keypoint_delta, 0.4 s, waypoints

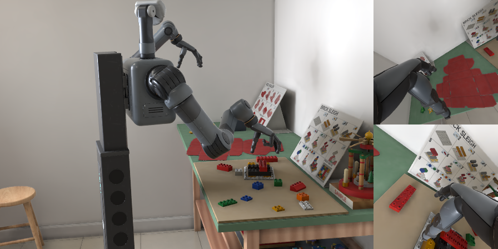R 334 539 1937, 0 100 -1, 100 0 -6, 94, tips 16 -8 123, 29 101 125, 6 102 125, -13 40 67. L 9 182 2347, 0 100 0, -96 0 -27, 96, tips 17 13 122, 29 -106 123, 6 -107 125, -18 -107 121. Base. Camera 629, -1 21 98, 100 3 0

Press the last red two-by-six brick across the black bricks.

R520516574495500499504501507t501495498i500505499m500505499r500500500 L500500500 B500500500
